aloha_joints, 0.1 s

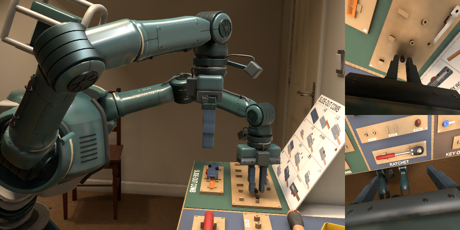R joints 144 39 -117 95 -50 98 -132, 414 -202 251, 0 0 -100, 0 -100 0, 110. L joints 106 18 -112 69 110 -81 -31, 559 105 34, 0 1 -100, 98 22 1, 18. Torso joints 255. Base. Camera 403 -1007 432, -7 98 -18, 100 8 2
[1.853, 0.314, -1.950, 1.211, 1.921, -1.406, -0.534, 0.16, 2.506, 0.687, -2.039, 1.651, -0.874, 1.709, -2.300, 1.00, 0.255, 0.000, 0.000, 0.000]

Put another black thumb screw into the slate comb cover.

[1.853, 0.315, -1.950, 1.211, 1.921, -1.406, -0.534, 0.00, 2.506, 0.687, -2.039, 1.651, -0.874, 1.709, -2.300, 1.00, 0.255, 0.000, 0.000, 0.000]
